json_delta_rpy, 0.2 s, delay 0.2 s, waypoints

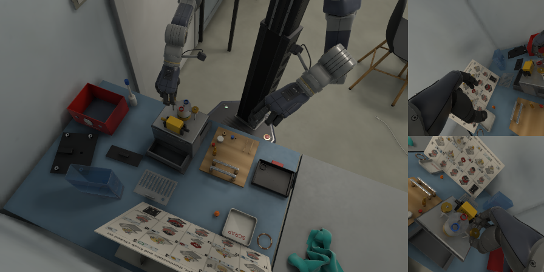R 495 -82 223, 0 0 -100, 91 42 0, 18, tips 15 31 124, 24 63 125, 6 65 125, -10 40 62, -21 40 56. L 457 270 414, 25 -9 -97, -91 33 -26, 64, tips 15 -7 125, 24 -86 126, 7 -86 126, -10 -41 66, -21 -39 59. Base. Camera 898 404 1068, -38 -30 -88, -67 74 4

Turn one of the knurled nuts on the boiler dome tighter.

{"right": {"position": {"x": 0.0, "y": -0.1, "z": 0.4}, "rotation": {"roll": 0.2, "pitch": -0.2, "yaw": -14.9}, "grip": 0.03, "thumb": {"thumb_x": 2.4, "thumb_y": 23.1, "thumb_z": -8.5}, "index": {"index_x": -1.6, "index_y": -10.5, "index_z": -3.5}, "middle": {"middle_x": 0.0, "middle_y": -12.3, "middle_z": -5.0}, "ring": {"ring_x": 0.0, "ring_y": 0.4, "ring_z": -4.2}, "little": {"little_x": -0.2, "little_y": 0.5, "little_z": -2.6}}, "left": {"position": {"x": -0.6, "y": 0.3, "z": 0.0}, "rotation": {"roll": -0.1, "pitch": 0.3, "yaw": 0.4}, "grip": 0.68, "thumb": {"thumb_x": -0.1, "thumb_y": 1.3, "thumb_z": 0.0}, "index": {"index_x": 0.0, "index_y": 0.3, "index_z": 0.3}, "middle": {"middle_x": 0.0, "middle_y": -0.6, "middle_z": 0.0}, "ring": {"ring_x": -0.1, "ring_y": 0.3, "ring_z": -0.5}, "little": {"little_x": 0.2, "little_y": 0.1, "little_z": -0.1}}, "base": {"forward": -0.3, "left": -0.1, "turn_left": 0.0}}
